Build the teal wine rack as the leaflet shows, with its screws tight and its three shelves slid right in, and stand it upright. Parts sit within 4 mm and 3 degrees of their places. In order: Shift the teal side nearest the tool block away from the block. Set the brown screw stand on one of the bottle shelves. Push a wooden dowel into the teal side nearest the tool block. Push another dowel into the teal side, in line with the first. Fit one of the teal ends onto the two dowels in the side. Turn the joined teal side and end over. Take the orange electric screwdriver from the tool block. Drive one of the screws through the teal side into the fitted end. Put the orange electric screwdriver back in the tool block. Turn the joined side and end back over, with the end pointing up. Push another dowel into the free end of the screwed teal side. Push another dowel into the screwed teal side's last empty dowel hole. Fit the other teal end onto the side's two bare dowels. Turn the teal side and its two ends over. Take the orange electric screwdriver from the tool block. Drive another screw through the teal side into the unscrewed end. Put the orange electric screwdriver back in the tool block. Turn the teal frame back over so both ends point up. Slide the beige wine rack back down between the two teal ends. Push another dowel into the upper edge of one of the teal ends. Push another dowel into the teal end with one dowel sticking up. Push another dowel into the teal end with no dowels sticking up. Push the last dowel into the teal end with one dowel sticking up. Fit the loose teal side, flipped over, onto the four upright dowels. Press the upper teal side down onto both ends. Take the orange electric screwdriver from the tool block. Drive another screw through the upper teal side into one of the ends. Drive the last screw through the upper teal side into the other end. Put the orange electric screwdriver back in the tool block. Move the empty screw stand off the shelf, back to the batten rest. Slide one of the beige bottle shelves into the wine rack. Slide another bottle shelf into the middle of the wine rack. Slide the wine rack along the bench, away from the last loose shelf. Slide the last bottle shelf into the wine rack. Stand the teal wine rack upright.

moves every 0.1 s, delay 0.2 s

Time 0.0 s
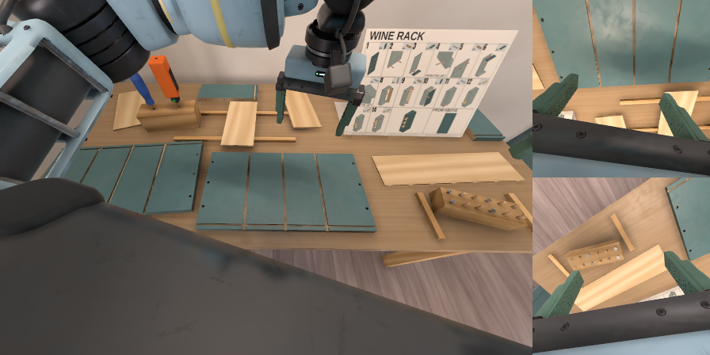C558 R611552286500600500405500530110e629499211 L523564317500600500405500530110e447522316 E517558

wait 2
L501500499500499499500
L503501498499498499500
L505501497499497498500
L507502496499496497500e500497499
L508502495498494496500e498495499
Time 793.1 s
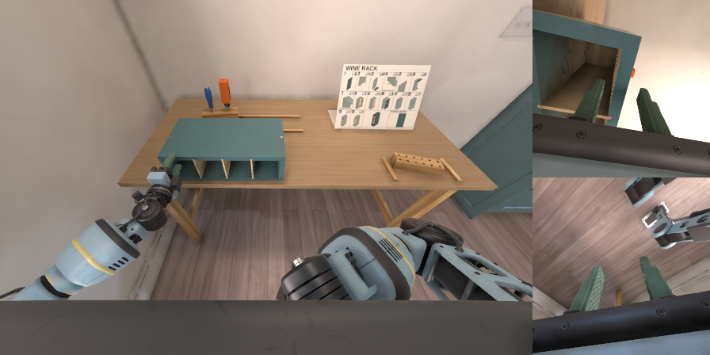C550 R517620255500600500457500410050e584595279 L421612364500500600500400500045e384601243 E500550

L500500521
L499500520
L500500518
L500500514
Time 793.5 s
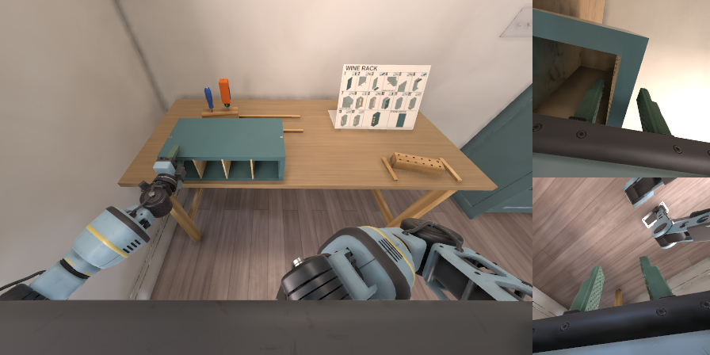C550 R517620255500600500457500410050e584595279 L421612374500500600500400500045e389602250 E500550

L500501509
hold
L500500501
hold
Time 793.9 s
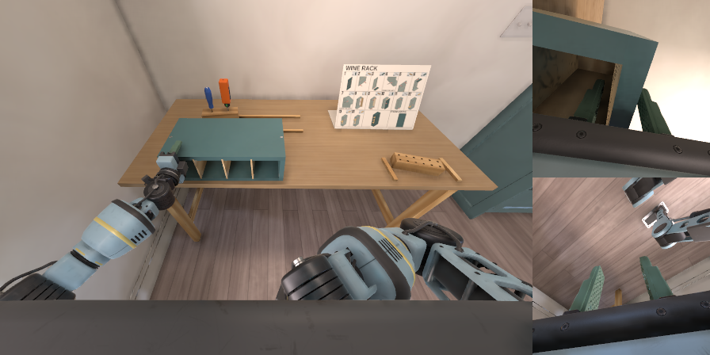C550 R517620255500600500457500410050e584595279 L421612378500500600500400500045e391602253 E500550

hold
L500500500499500500460
L500500500499500500460e496496502
L500499500500500500461
hold
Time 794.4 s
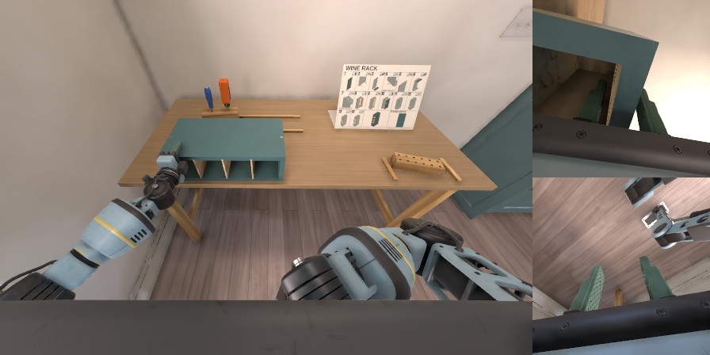C550 R517620255500600500457500410050e584595279 L422612378500501600500400501025e390601254 E500550

L500498500
hold
hold
hold
hold
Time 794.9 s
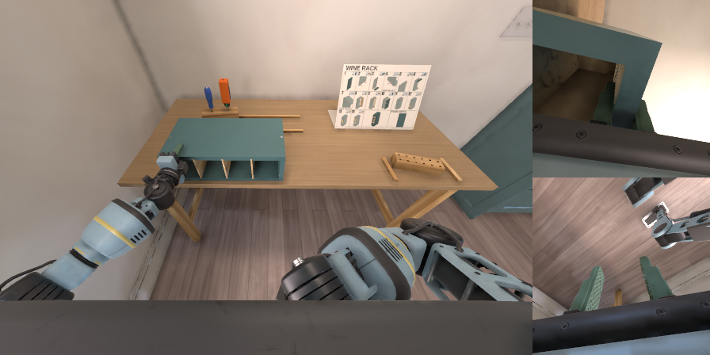C550 R517620255500600500457500410050e584595279 L422612378500500600499400500018e391601253 E500550

hold
L502493500500500502500
L504486500500500504500
L509473500500500508500
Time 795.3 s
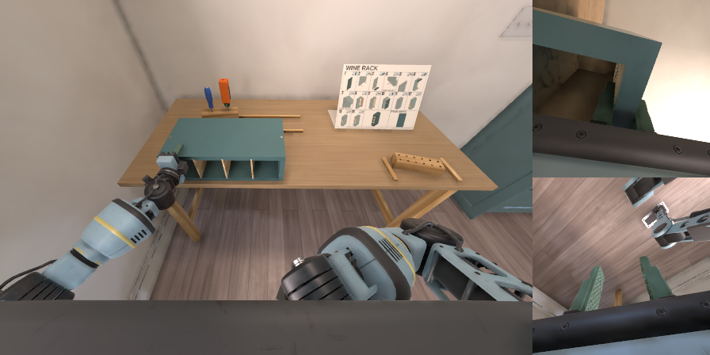C550 R517620255500600500457500410050e584595279 L422612378500500600499400500018e391601253 E500550

L514460501501501512500
L517453501503502515500
L519450501503502515500
L520451501502502515500
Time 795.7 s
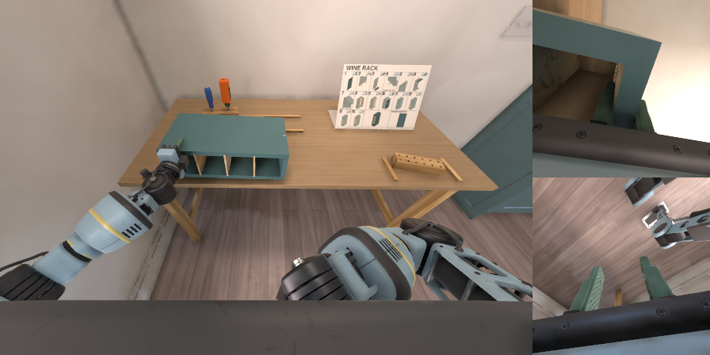C550 R517620255500600500457500410050e584594279 L426601378499502600510401502018e387595257 E500550

L520452501503502515500
L518454500503502515500e495478516
L516455499501501514500e496477516
L514454498502501515500e496477515
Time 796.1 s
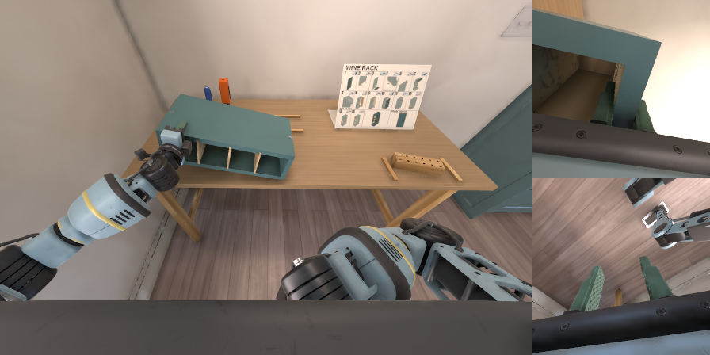C550 R517620255500600500457500410050e584594279 L435585378499502600528404502018e385587264 E500550

L513455498503501516500e498478514
L510457499503500516500e498478514
L506458500502499516500e499478513
L503460499503498516500e498479511
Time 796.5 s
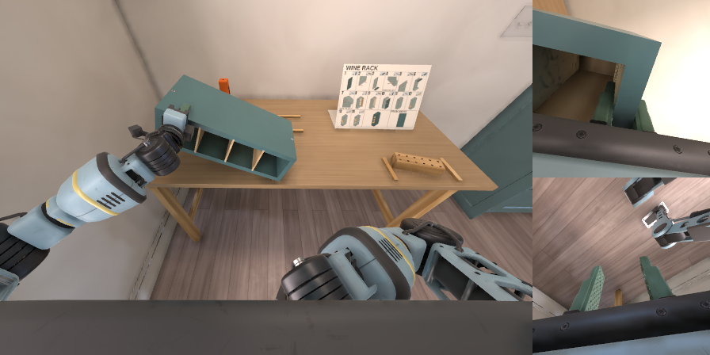C550 R517620255500600500457500410050e584595279 L441569378501502600546411501018e385578270 E500550

L501461499503498517500e498479510
L500463499503498517500e499480509
L501465499503498517500e500480509
L505468499503497517500e504482511
